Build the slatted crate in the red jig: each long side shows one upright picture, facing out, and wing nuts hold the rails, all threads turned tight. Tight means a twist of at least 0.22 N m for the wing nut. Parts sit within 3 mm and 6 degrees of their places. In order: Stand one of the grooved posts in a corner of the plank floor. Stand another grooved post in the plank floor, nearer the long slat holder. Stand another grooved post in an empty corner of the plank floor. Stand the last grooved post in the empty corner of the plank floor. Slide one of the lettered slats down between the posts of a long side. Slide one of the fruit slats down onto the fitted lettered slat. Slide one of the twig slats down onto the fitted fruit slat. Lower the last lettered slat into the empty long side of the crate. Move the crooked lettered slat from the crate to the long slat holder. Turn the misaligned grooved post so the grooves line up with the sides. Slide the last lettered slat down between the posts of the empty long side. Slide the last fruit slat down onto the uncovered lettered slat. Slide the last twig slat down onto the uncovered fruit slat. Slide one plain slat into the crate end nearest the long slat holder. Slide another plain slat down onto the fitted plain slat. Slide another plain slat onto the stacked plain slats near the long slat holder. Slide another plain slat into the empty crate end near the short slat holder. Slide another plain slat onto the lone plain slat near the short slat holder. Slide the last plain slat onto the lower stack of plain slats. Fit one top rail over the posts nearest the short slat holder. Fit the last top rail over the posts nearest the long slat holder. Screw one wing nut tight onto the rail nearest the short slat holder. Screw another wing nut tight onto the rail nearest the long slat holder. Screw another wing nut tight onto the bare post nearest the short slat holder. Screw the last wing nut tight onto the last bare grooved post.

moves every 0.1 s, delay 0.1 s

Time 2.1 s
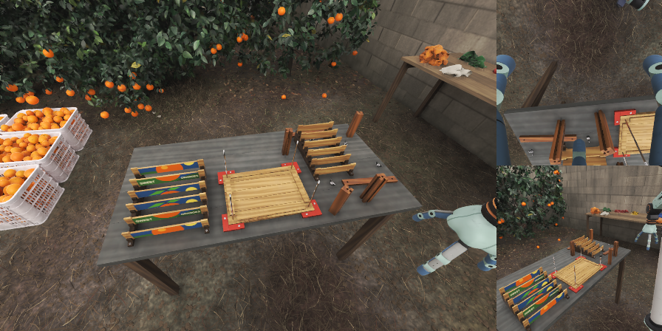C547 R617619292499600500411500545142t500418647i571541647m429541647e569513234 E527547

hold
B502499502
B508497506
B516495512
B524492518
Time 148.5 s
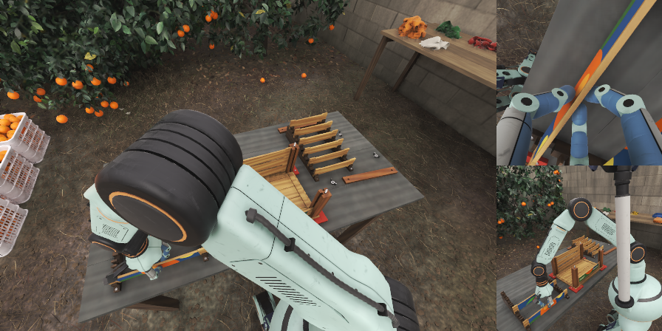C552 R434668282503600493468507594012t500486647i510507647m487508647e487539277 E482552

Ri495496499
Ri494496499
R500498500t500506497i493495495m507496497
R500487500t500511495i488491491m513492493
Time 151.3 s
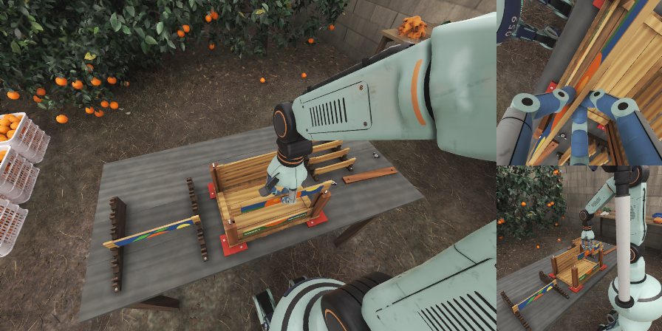C552 R528624317502600492468508594003t500488646i504505646m492505644e550506258 E482552

R500516500
R500509500
hold
hold
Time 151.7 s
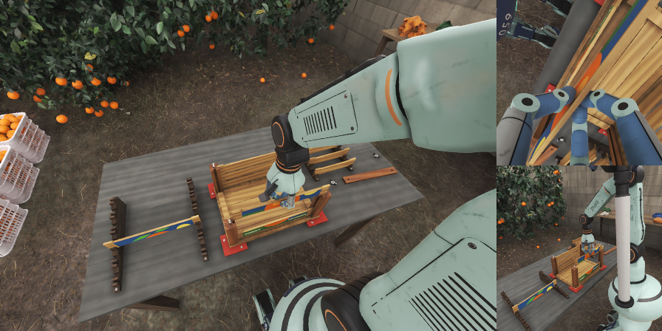C552 R528628317502600493468508594003t500488646i504505646m492505644e549507262 E482552

hold
R499502500499498500500
R498503500498497499500
R498502500498498499500t500515492i490489491
R499500500499499500500
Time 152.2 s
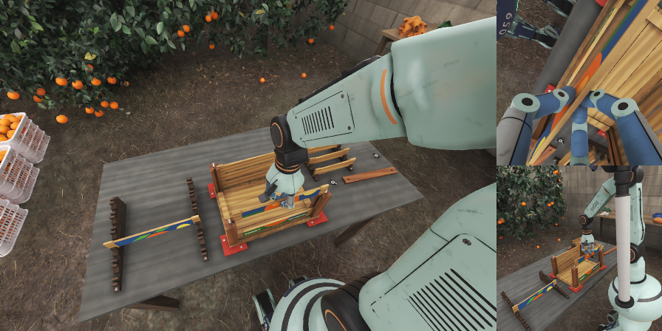C552 R527629317503600491466509593003t500488646i504505646m492505644e548507263 E482552

hold
R500500500
R500503500
R500506500
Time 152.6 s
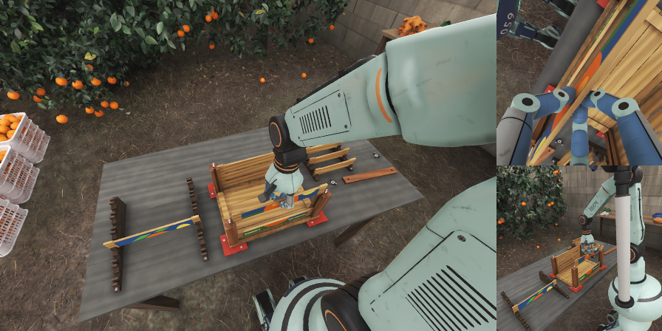C552 R527629317503599490465510593003t500488646i504506646m492506644e548507264 E482552

R500507500
R500506500
R500504500i490488492
hold
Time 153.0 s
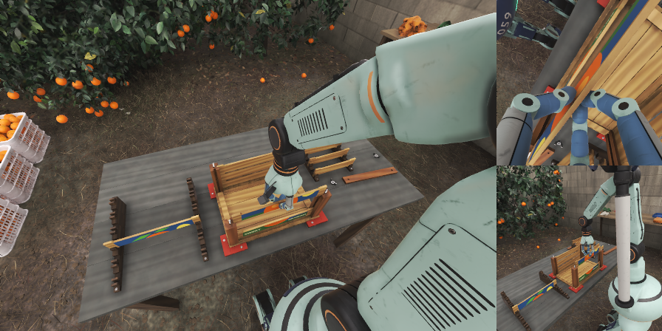C552 R527631317503599490465510593003t500488646i504506645m492506644e547508266 E482552

hold
hold
R500512500
R500525500
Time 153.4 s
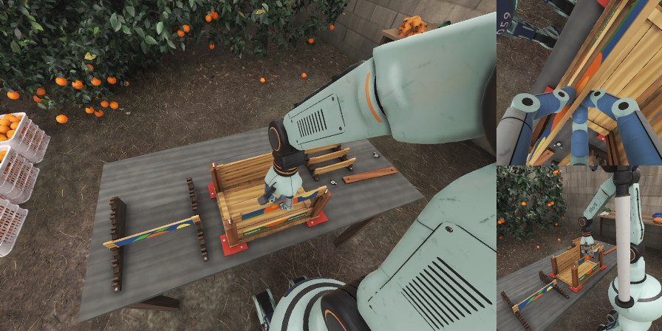C552 R527632317503600491465510593003t500488646i504506646m492506644e547508266 E482552

R500534500
R500536500500500501500
R501532500
R501526500
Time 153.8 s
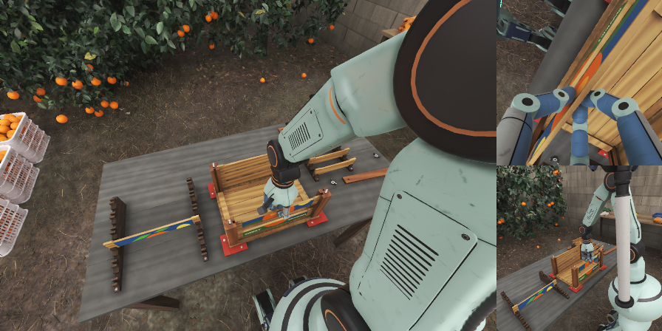C552 R527648317502599490465510593003t500488646i504506646m492506644e542512280 E482552

R500520500
R500514500
R500507500
hold
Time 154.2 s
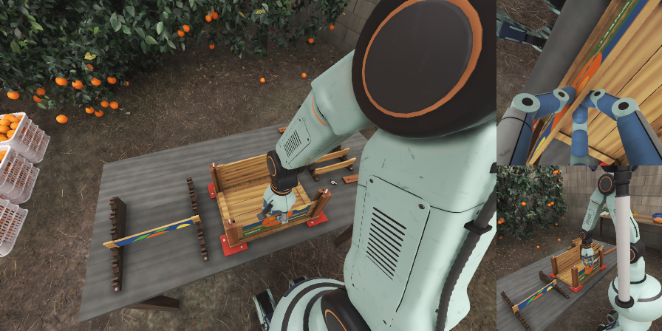C552 R527655317502599490465510593003t500488646i504506646m492506644e540515286 E482552

Ri491489493
hold
Rt500511494i493492495m509494495
Rt500504498i498497498m503498498
Rt500499500i501500500m499500500
Rt500497500i503501500m497501500
Rt500496500i504502500m496502500
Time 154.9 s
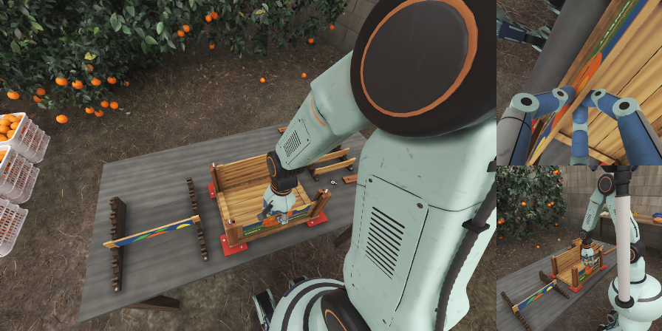C552 R527655317502599490465510593007t500486647i505507646m491506645e540515286 E482552

Rm499501500
Rt500498500
Ri506502501m499500501
Rm497501501
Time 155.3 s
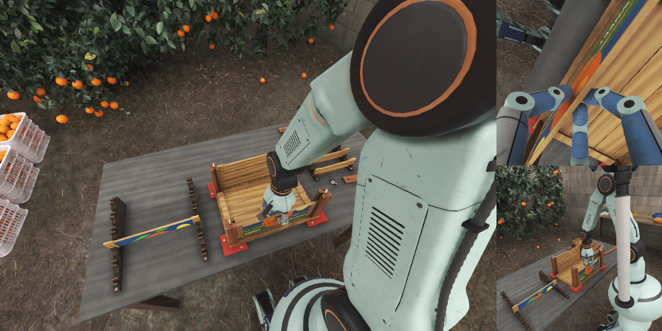C552 R527655317502599490465510593012t500483647i509508646m489508645e540515286 E482552

Ri505501501
Ri503500500m497501501
hold
hold
R500487500t500493500i507503500m493504501
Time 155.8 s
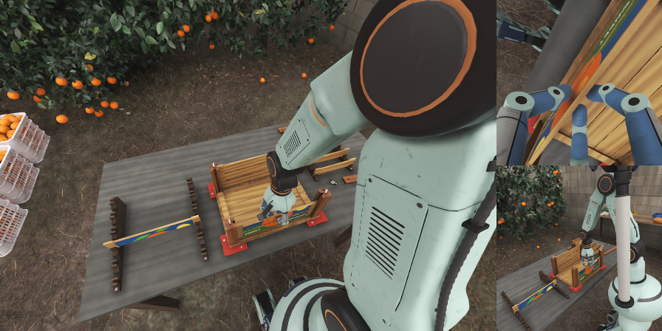C552 R527655317502599490465510593018t500483647i514509646m486508646e540515286 E482552

R500472500
R498458499
R494450499
R480452500500501500500
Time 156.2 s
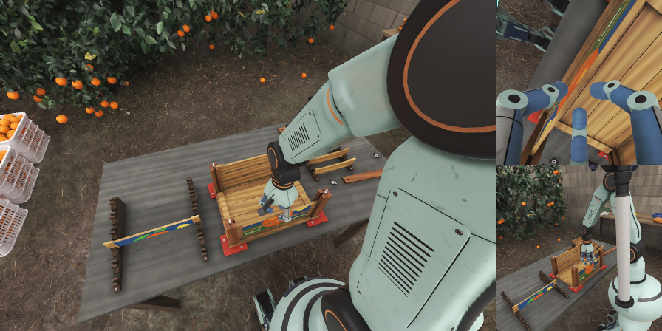C552 R526641317502600491465510593031t500476647i520512647m480512647e545509271 E482552

R463460500
R449480500500501500500
R440499500
R436510500
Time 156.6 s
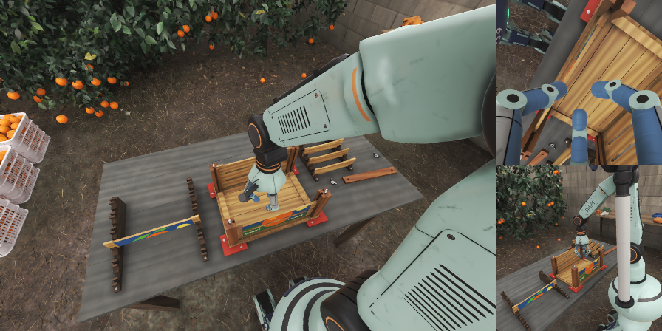C552 R513628317502600491466509594032t500476647i521512647m479512647e545508267 E482552

R437514500
R437516499500501501500
R437516497501501501500
R438516495
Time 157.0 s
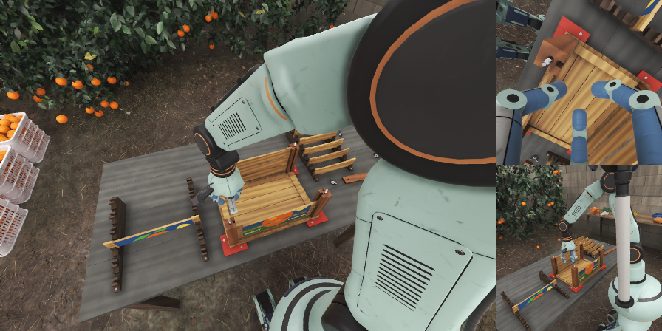C552 R486633317503600491466509594032t500476647i521512647m479512647e532513277 E482552

R438517494
R438518492
R438518490500501501500
R439518489
